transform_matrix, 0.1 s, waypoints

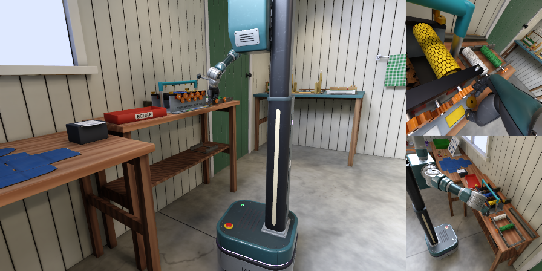R 434 -319 844, 15 8 -99, 37 -93 -2, 37, tips 15 21 124, 24 73 125, 7 73 125, -10 40 63, -22 40 56. Base. Camera -282 1073 1015, 47 -85 -25, -88 -48 -4
matrix: 0.918 0.369 0.148 0.434 0.360 -0.929 0.082 -0.319 0.168 -0.022 -0.986 0.844; gripper: 0.037; thumb: 0.015 0.021 0.124; index: 0.024 0.073 0.125; middle: 0.007 0.073 0.125; ring: -0.010 0.040 0.063; little: -0.022 0.040 0.056
base: 0.000 0.000 0.000

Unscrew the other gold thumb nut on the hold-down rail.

matrix: 0.917 0.370 0.151 0.433 0.363 -0.929 0.069 -0.318 0.166 -0.009 -0.986 0.853; thumb: 0.016 0.020 0.124; ring: -0.010 0.040 0.065; little: -0.021 0.039 0.059
base: 0.000 0.000 0.001
